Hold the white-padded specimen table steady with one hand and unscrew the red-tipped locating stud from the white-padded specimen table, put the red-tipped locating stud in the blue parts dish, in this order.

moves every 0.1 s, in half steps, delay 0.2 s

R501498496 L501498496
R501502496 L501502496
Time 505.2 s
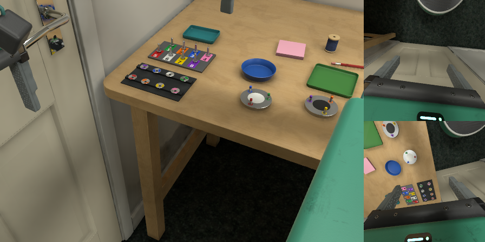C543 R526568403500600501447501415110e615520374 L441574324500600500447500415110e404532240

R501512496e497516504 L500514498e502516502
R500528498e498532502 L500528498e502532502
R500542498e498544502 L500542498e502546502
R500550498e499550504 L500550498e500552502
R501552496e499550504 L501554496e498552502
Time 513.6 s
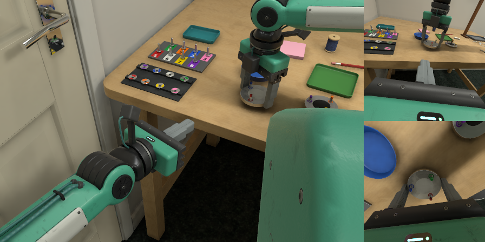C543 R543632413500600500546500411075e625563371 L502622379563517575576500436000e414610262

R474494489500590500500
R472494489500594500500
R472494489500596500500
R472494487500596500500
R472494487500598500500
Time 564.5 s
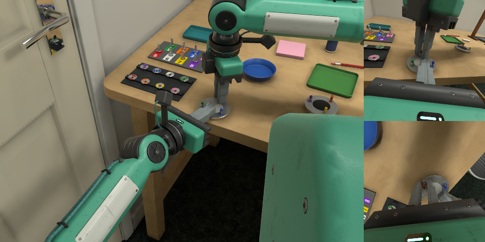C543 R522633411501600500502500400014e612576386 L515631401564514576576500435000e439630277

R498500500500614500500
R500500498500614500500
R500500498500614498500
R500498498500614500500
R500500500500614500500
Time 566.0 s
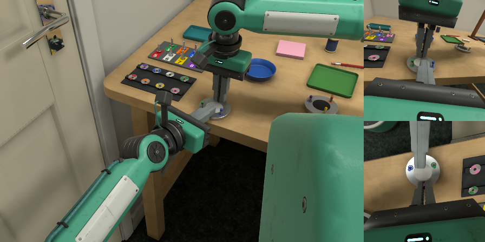C543 R522632411500600500407500537005e611574386 L515631401564514576576500435000e439630277

R500500498500386500500
R500500498500386500500
R500500498500386500500
R500500498500386500500
R502500498500386500500
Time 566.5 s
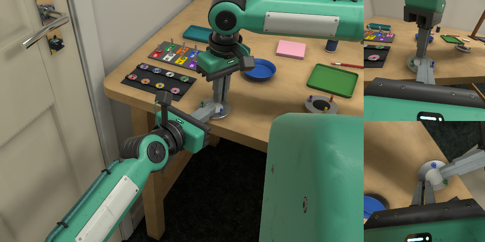C543 R522632411500600501428500431005e612576386 L515631401564514576576500435000e439630277

R502500498500386500500
R502500498500386500500
R502500498500386500500
R502500498500386500500
R500500498500386500500
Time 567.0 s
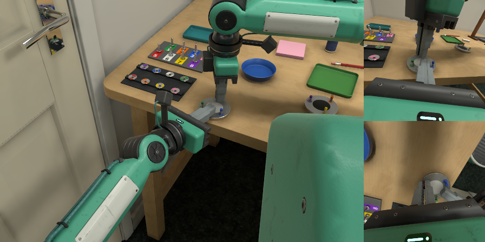C543 R522632411500600500524500403005e612577386 L515631401564514576576500435000e439630277

R500500500500386500500
R500500500500386500500
R502500500500386500500
R502500500502386500500
R502500500500386500500
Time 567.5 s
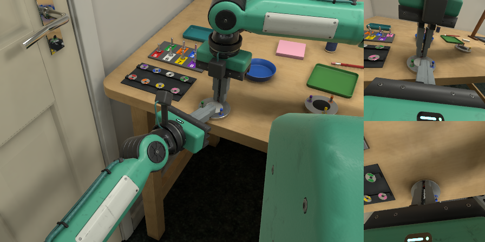C543 R522632411500600500596500472005e611579387 L515631401564514576576500435000e439630277

R502500500500392500500
R500500500500432500500
hold
R500500500500496500500
hold
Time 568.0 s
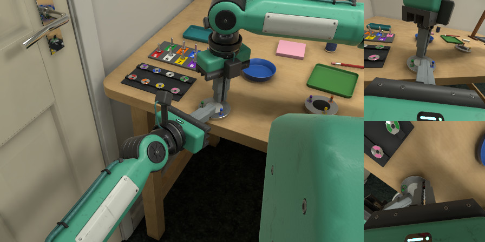C543 R522632411501600500586499551005e611580387 L515631401564514576576500435000e439630277

hold
R502500500500546500510
R502500500500592500509
R500500498500614500500
R500498498500616500500
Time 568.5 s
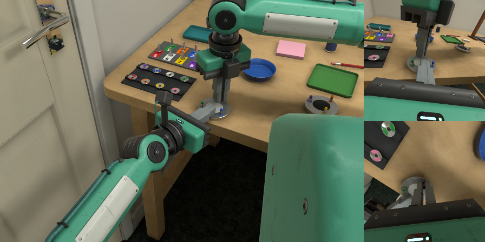C543 R522633412500600500598500522014e612579387 L515631401564514576576500435000e439630277

R500498498500614500500
R500498500500614498500
R500500500500614498500
R500500500500614500500
R500498498500614500500
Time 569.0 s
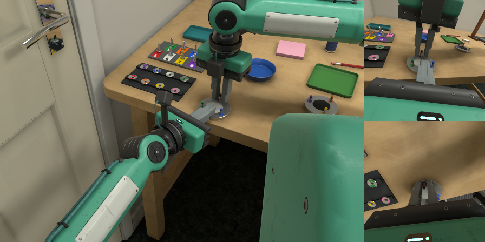C543 R522632412501600500568500426014e611578387 L515631401564514576576500435000e439630277

R500498498500614500500
R500500498500614500500
R500498498500614500500
R500498500500614500500
R500500500500614500500
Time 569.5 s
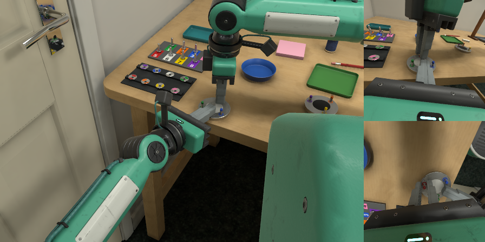C543 R522632411500600501471501404014e612576386 L515631401564514576576500435000e439630277

R500500500498614500500e500506502
R500498498498614500500
R500498498500614500500
R500500498500614498500
R500500500500614500500
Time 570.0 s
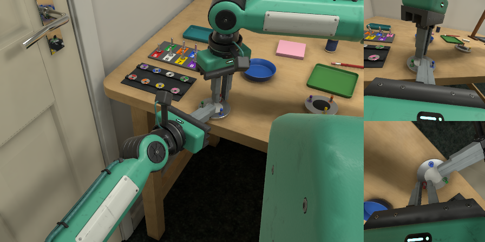C543 R522632411500600500403500477014e611575386 L515631401564514576576500435000e439630277

R500500500500614500500
R500498498500614500500
R500498498500598500486
R500498500500522500500
R500500500500438500500
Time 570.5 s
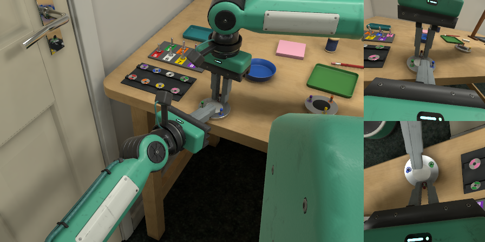C543 R522632411500600500428500570006e611573386 L515631401564514576576500435000e439630277

R500500500500394500500
R500500500500386500500
R500500500500386502500
R500500500500386502500
R500500500500386500500
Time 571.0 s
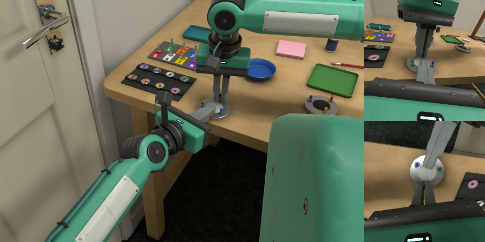C543 R522632411500600500400500496005e611575386 L515631401564514576576500435000e439630277

R500500500502386500500
R500500500500384502500
R500500500500386500500
R500500500500386500500
R500500500502386502500
